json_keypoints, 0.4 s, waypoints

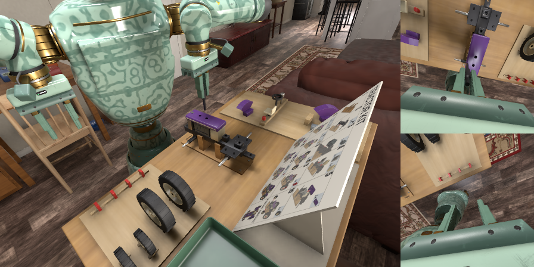R 386 -241 232, 1 0 -100, 17 -99 0, 47. L 415 144 213, 0 1 -100, 33 -94 -1, 12. Base. Camera 917 -126 498, -71 34 -61, 50 86 -9
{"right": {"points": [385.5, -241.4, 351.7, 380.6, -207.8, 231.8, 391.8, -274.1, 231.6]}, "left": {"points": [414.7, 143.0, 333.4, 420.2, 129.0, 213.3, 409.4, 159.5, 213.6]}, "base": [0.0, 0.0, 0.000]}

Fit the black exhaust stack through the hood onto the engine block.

{"right": {"points": [385.5, -241.5, 351.7, 380.6, -207.8, 231.8, 391.8, -274.1, 231.5]}, "left": {"points": [415.9, 121.3, 326.5, 419.9, 112.1, 206.5, 413.1, 131.3, 206.5]}, "base": [0.0, 0.1, 0.000]}
